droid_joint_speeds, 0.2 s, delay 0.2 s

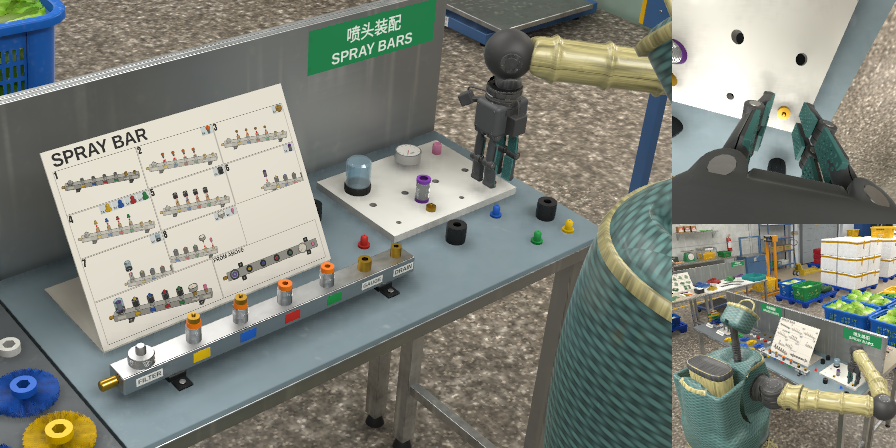R joints 94 73 90 114 -87 -93 48, 641 -427 46, 0 0 -100, -14 -99 0, 36. Torso joints 505. Base. Camera -344 1092 1050, 56 -63 -54, -72 -69 4

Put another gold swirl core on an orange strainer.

[-0.01, 0.00, -0.01, 0.01, -0.01, 0.01, 0.01, 0.68, 0.000, 0.000, 0.000, 0.00]
